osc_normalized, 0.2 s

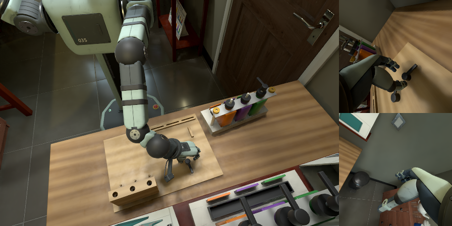R 476 -331 1238, 1 1 -100, 96 -29 0, 81, tips 13 -10 103, 18 89 104, 3 90 105, -11 90 102. L 576 339 837, 0 0 -100, 27 -96 0, 38, tips 13 -14 104, 20 -65 106, 5 -65 105, -8 -34 55. Base. Camera 813 277 1536, -54 1 -84, 7 100 -3

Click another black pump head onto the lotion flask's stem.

[0.000, 0.000, 0.000, 0.000, 0.000, 0.000, -1.00, 0.000, 0.000, 0.000, 0.000, 0.000, 0.000, 0.000, 0.000, 0.000, 0.000, 0.000, 0.000, -0.002, 0.006, 0.001, 0.000, 0.000, 0.000, 0.05, 0.000, 0.000, 0.000, 0.000, 0.000, 0.000, 0.000, 0.000, 0.000, 0.000, 0.000, 0.000, 0.000, 0.000, 0.000]
